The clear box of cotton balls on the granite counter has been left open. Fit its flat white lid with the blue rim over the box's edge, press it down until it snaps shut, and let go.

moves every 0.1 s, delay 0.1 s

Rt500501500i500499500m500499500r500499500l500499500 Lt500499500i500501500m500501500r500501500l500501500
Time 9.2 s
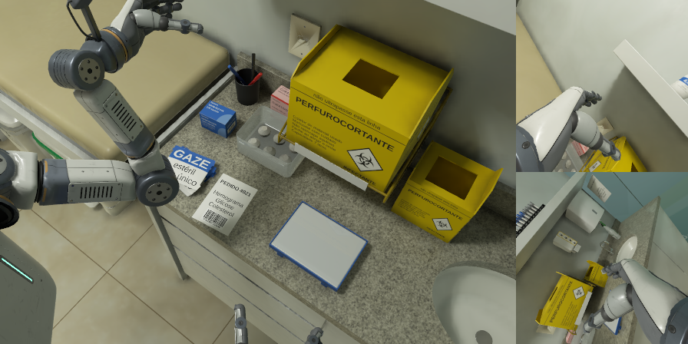C556 R505656289525504597595517475096t515488623i521606624m504606625r487607622l472604602e426695219 L467612410592515536538494408096t515512623i521394624m504394625r487393622l472396602e449669359

R500501500500500501500t500512501i500488501m500488500r500488500l500491505 L502502498500501501500t500492501i500508501m500505500r500507500l500505503
R500504501501501502500t500512501i500486501l500492504 L504506496500502502500t500491502i500506501r500508500l500505503
R499508502502502504500t500514501i500487500m500488500r500489500 L508511492500504503500t500493501i500506501m500505500r500505500l500502501
R499512503503502507500t500513500i500488500m500488500r500488500l501489503 L513517487500507505500i500503500m500505500r500504500l500503501
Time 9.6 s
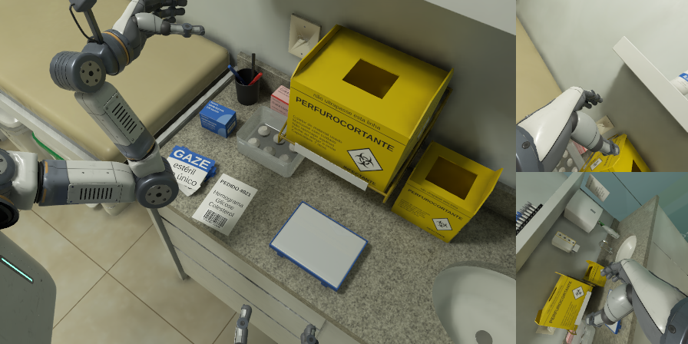C556 R505657290526504596594520474080t515499624i521593625m504595625r488596622l472596607e426696220 L468614409592517534536495407090t515504625i521401625m504398625r487400622l472400605e448670359

R499516504504503510500t500512500i500488500m500488500r500488500l500487502 L519524482500509508500m500505500r500503500l500502501
R498521505505504513500t500512500i500488500m500488500r500489500l500488501 L523529478500511510500t500494500i500503500m500502500
R498523507505504514500t500511500i500488500m500488500r500488500l500493499 L526533476500513511500t500485501i500508501m500503500
R498524507505504514500t500510500i500493500m500488500r500488500l500492499 L527534474500514511500t500501500i500499500m500501500e487522485
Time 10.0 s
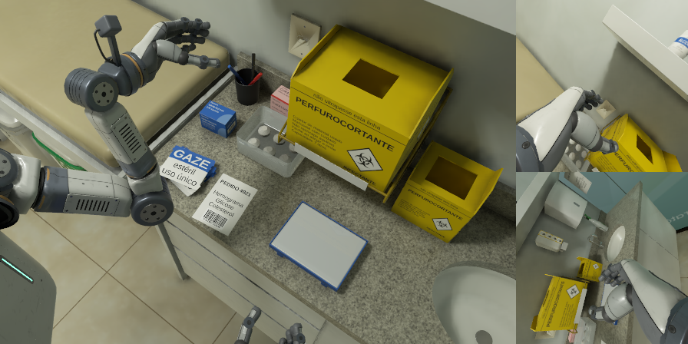C556 R504665292530502595588537471050t515514625i521578625m504581625r488581622l473580610e423699224 L477625400594529521522499402080t515499625i521405626m504403625r488403622l472403606e445677353

R498525506506505515500t500508500i500495500m500495500r500495500l500497500 L528535473500514511500e482522495
R498524506506505515500t500502500i500497500m500495500r500495500l500496500 L528535474501514511500t500509499i500496499e480521503
R498525507506504515500t500499500i500499500m500499500l500497500 L528536474501514512500e479518512
R498525507506504514500t500505499i500496499m500496499 L529536473500514512500e480514519
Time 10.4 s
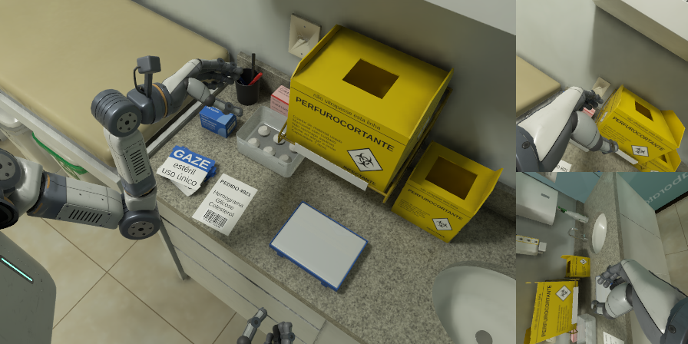C556 R504676294536501593576558470034t515522625i521571625m504571625r488572622l473574609e419702231 L489641387590544502501502400082t515501625i521404625m504404625r488403622l472403606e438687350

R498524506505505514500t500501500i500499500m500499500 L529535473500514511500e481509523
R498524506505505515500t500507499i500497500m500498500 L529535474500514511500e484505525
R498523507506504515500t500499500i500501500m500501500e498501503 L528535474500514512500e489500522
R498524507506504515500i500501500e499500500 L529535474500514512500e495499510
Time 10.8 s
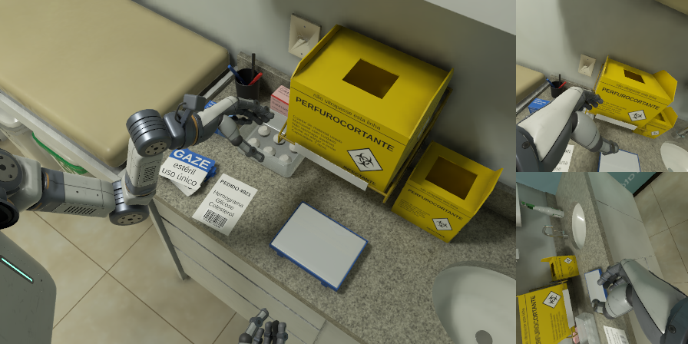C556 R503686297543501590559576472028t515526624i521568625m504569625r488570622l473572609e416705237 L501658375579560484480501402083t515502624i521404625m504404625r488403622l472403606e430691359

R498525506506505515500m500501500e499500502 L530535473500514511500e501500498
R498524506505505514500e500500500 L529534473500514511500e504498498
R498524506505504514500e500500501 L530535472500514511500e507494503
R499523506506504515500e501500503 L530534474501513511500e509492501
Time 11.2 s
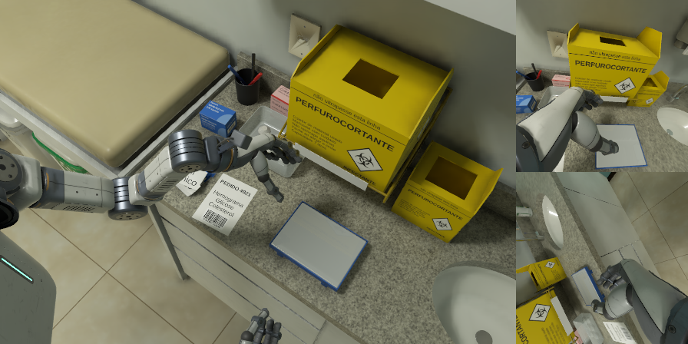C556 R503697300549503587539589476031t515524624i521570625m504570625r488570622l473572609e415705237 L514674362562573469460496408083t515502624i521404625m504404625r488403622l472403606e430691361

R498524506506505515500e503500500 L529534475501513510500e512492497
R498523506506505514500e504499497 L529533478500512509500e512489501
R498523506506504514500e505498496 L528533484500509507500e512489500
R499522506505504514500e505499500 L528534490500507505500e511490498
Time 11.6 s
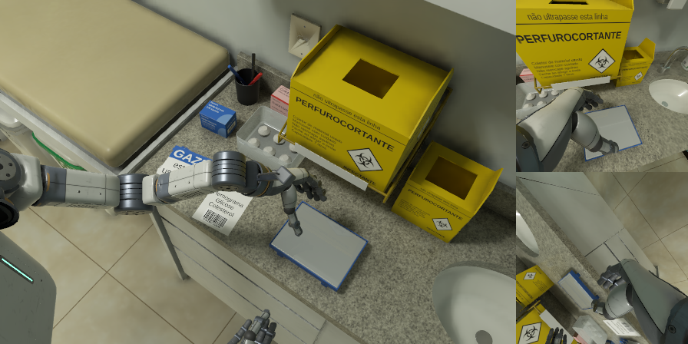C556 R502707303553506584516597483031t515524624i521570625m504570625r488570622l473572609e416705238 L526690351543581460445489417083t515502624i521404625m504404625r488403622l472403606e434687361

R499520505504504513500 L526533495500505503500e510490501
R499516504504503511500e503500503 L524531502e509491501
R499512503503502507500e504498497 L520527506501500500500e507492500
R500508502502502505500e504498494 L517522505e507491501
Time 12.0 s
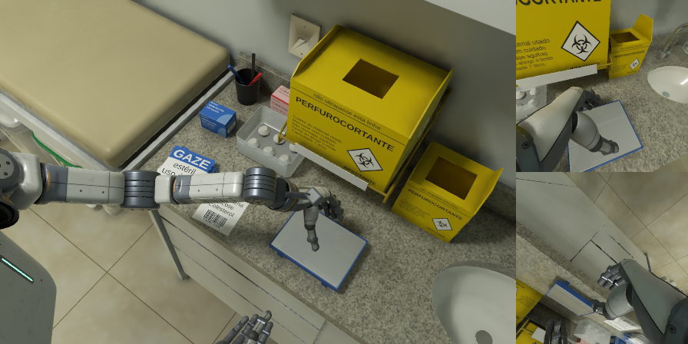C556 R502716305556510582497599490031t515524624i521570625m504570625r488570622l473572609e418704238 L537706350536583458441485421083t515502624i521404625m504404625r488403622l472403606e439682361

R500504501 L513516505e506493501
L508510504500500499500
L505505502
hold
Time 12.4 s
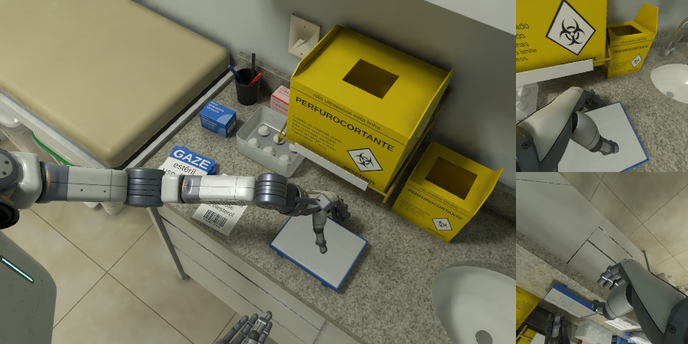C556 R502717305557511581494599491031t515524624i521570625m504570625r488570622l473572609e419704237 L541712352537583458441486421083t515502624i521404625m504404625r488403622l472403606e441680361

hold
L500500501
L501501506500499500500
L503503511
L504508513500498500500
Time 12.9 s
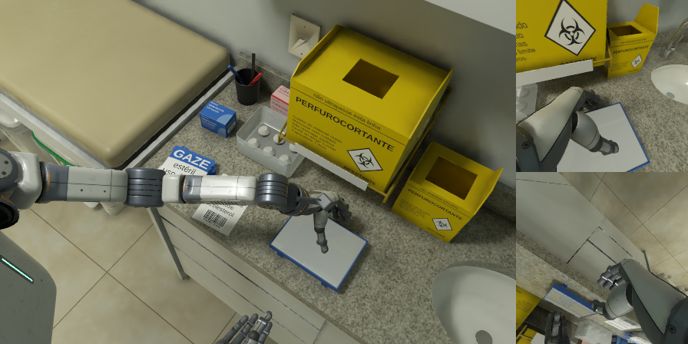C556 R502717305557511581494599491031t515524624i521570625m504570625r488570622l473572609e419704237 L541712354537583458441486420083t515502624i521404625m504404625r488403622l472403606e441679361

L502513511
L500515504
L496513496
L491508488
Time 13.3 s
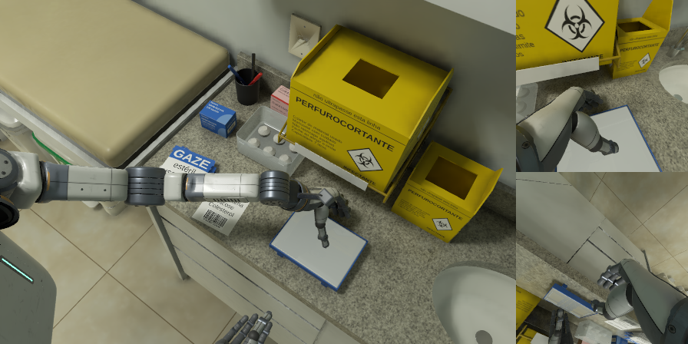C556 R502717305557511581494599491031t515524624i521570625m504570625r488570622l473572609e419704237 L542717357538583459442486419083t515502624i521404625m504404625r488403622l472403606e441679361

L487503482
L484501478
L482501475
L482501474
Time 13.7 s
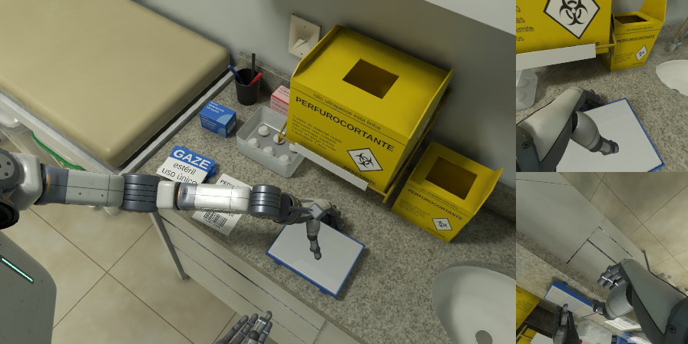C556 R502717305557511581494599491031t515524624i521570625m504570625r488570622l473572609e419704237 L537719350538583459443486419083t515502624i521404625m504404625r488403622l472403606e437685360

L483500475500500500500e490508500
L485500479e493503505
L488501484e495503503
L492501489
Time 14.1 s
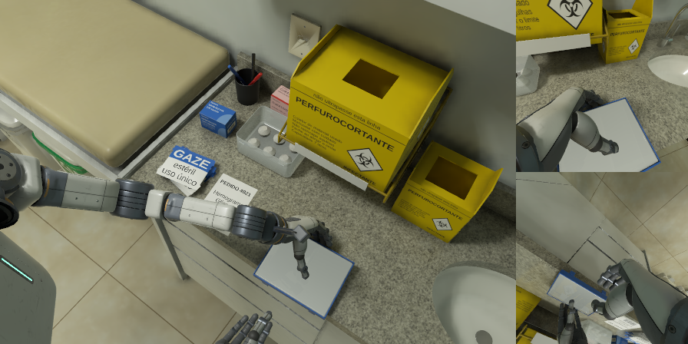C556 R502717305557511581494599491031t515524624i521570625m504570625r488570622l473572609e419704237 L529719340538583459443487419083t515502624i521404625m504404625r488403622l472403606e432689360

L496500493
hold
L499500499
hold
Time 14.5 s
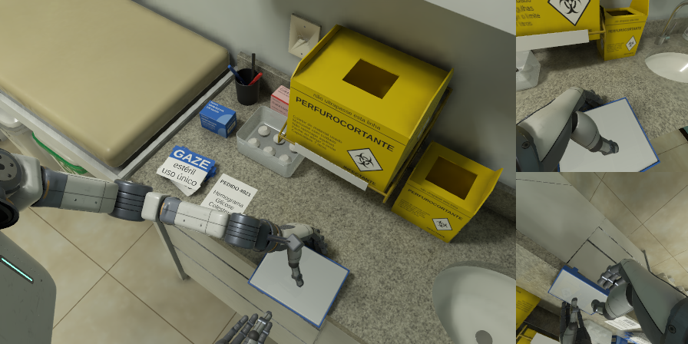C556 R502717305557511581494599491031t515524624i521570625m504570625r488570622l473572609e419704237 L527719336538583459443487419083t515502624i521404625m504404625r488403622l472403606e431690360

hold
R503506501503499498500 L500498502
R506512503507498496500 L500494503t500495500i500507500m500506500r500506500l500505502
R510518505511498494500 L499484505501500500500t500488500i500513500m500512500r500512500l500511503
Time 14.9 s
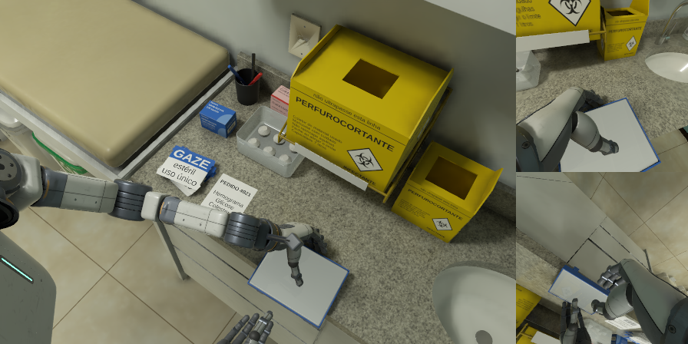C556 R503719306556507582497600494031t515524624i521570625m504570625r488570622l473572609e418704237 L527718337538583459443486419083t515502624i521405625m504404625r488404622l472403606e431690360

R512522506513498492500 L496475508503500499500t500489500i500513500m500512500r500512500l500511502
R512522507511499492500 L489468514508499498500t500489500i500513500m500512500r500512500l500511500
R512519509508499494500 L483464520512499497500t500490500i500512500m500512500r500512500l500508499
R511512513504500497500 L479467525513499496500t500490500i500511500m500512500r500512500l500510499
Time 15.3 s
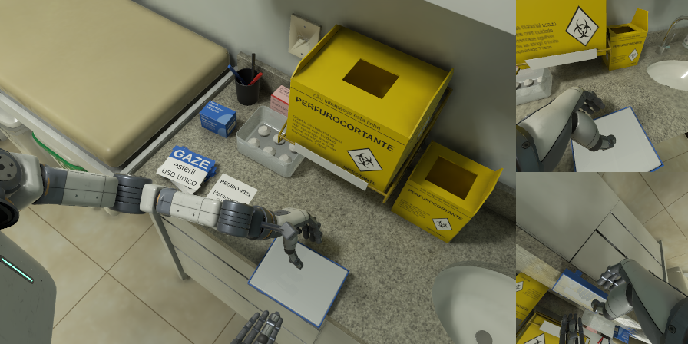C556 R508727309554487583508599511031t515524624i521570625m504570625r488570622l473572609e418704237 L523707342540585466443495418053t515489625i521422625m504419625r488419622l473419609e431689363

R511506514e514498508 L477474529513499496500t500491500i500505500m500505500r500505500l500505500e486496526
R510501516e517496505 L475485536513499496500t500500499i500500501r500504500l500505500e479497530
R510498515t500504500i500496500m500495500r500494500l500495500e517495504 L476496539511499496500t500497500i500503500m500502500l500502500e472499530
R509497514e515495505 L476501543511499496500t500496500i500502500m500503500e467498530
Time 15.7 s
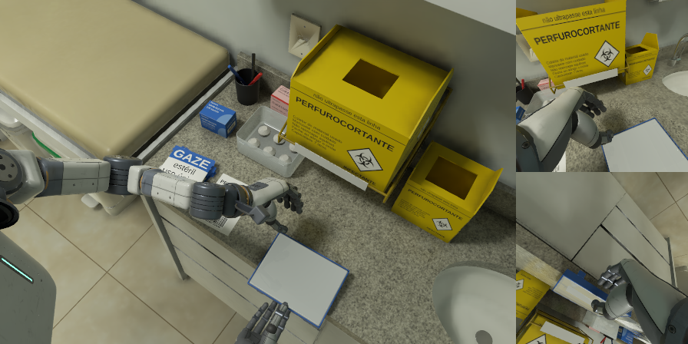C556 R512729316553484583509599513031t515524624i521570625m504570625r488570622l473572609e424703240 L513698356547587484445514418039t515481624i521428626m504427625r488428622l473427609e425687374

R507498511t500504500i500496500m500495500r500494500l500495500e512496504 L476502543511499497500t500495500i500503499m500501500r500501500e465495529
R504498507t500504500i500496500m500495500r500494500l500495500e508497501 L475503543510499497500i500499500m500501500e463491528
R502498503i500496500m500495500r500494500l500495500e505498499 L475503543510499497500i500499500e462487527
Rt500503500i500496500m500495500r500494500l500495500 L476503544511499497500e462484525
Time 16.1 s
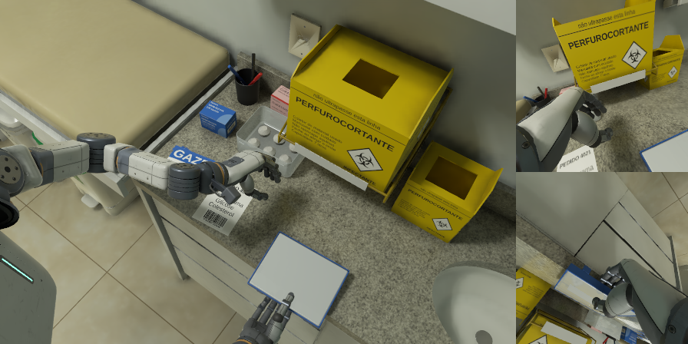C556 R515728320553484583509599513019t515529624i521564625m504563625r488561622l473565609e429701241 L503698376551586499447530421032t515477624i521431625m504429625r488429622l473428609e410685387

Rt500503500i500495500m500495500r500494500l500495500 L476503544511499497500e462480523
Rt500504500i500495500m500495500r500494500l500495500 L476503544510498497500e463476521
R500499500t500504500i500495500m500495500r500494500l500495500 L479504541509498497500e469475517
Rt500504500i500495500m500495500l500495500 L488506536507499498500
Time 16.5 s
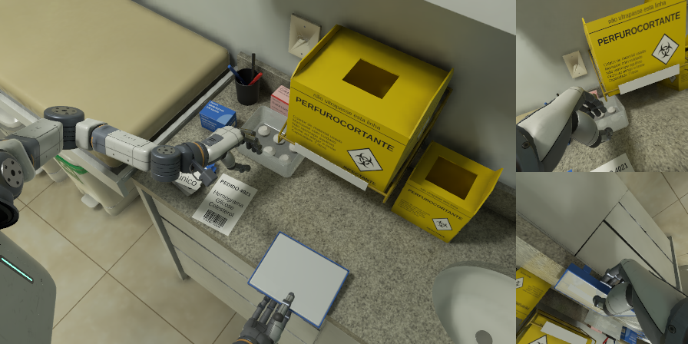C556 R515727320553484583509599513009t515533624i521557625m504556625r487554622l472558609e430701241 L492699398556582514451547426031t515476624i521430625m504430625r488429622l473428609e390674400

Rt500499500i500495500m500495500r500499499l500495500 L497508531504500499500
R500500500i500495500m500496500l500499500 L504510527
Rt500507498i500498499m500499499r500498499l501499499 L507510523
Rt501516495i500496497m500498498l501498499 L508507517
